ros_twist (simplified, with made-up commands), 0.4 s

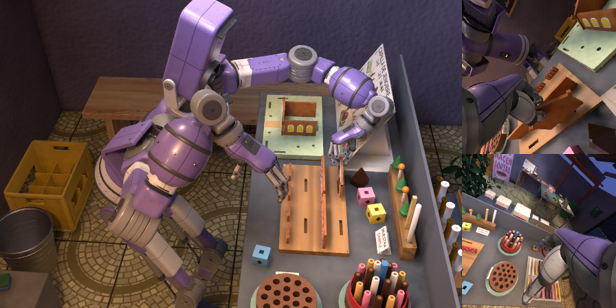R 417 -269 1284, 0 0 -100, 100 0 0, 96, tips 15 -12 123, 21 106 124, 4 106 125, -13 107 122. L 501 254 929, 11 -33 -94, 95 30 0, 4, tips 15 -37 124, 23 -55 125, 7 -56 125, -10 -40 61. Base. Camera 740 -1106 2171, -31 68 -66, 92 39 -3

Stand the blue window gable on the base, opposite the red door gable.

right_twist: {linear: {x: 0.000, y: 0.000, z: 0.000}, angular: {x: 0.00, y: 0.00, z: 0.00}}
right_gripper: {position: 0.096}
right_thumb: {thumb_x: 0.000, thumb_y: 0.000, thumb_z: 0.000}
right_index: {index_x: 0.000, index_y: 0.000, index_z: 0.000}
right_middle: {middle_x: 0.000, middle_y: 0.000, middle_z: 0.000}
right_ring: {ring_x: 0.000, ring_y: 0.000, ring_z: 0.000}
left_twist: {linear: {x: -0.030, y: 0.058, z: 0.119}, angular: {x: -0.03, y: -0.01, z: 0.52}}
left_gripper: {position: 0.000}
left_thumb: {thumb_x: 0.000, thumb_y: 0.000, thumb_z: 0.000}
left_index: {index_x: 0.000, index_y: 0.000, index_z: 0.000}
left_middle: {middle_x: 0.000, middle_y: 0.000, middle_z: 0.000}
left_ring: {ring_x: 0.000, ring_y: -0.003, ring_z: -0.008}
cmd_vel: {linear: {x: 0.000, y: 0.000}, angular: {z: 0.000}}
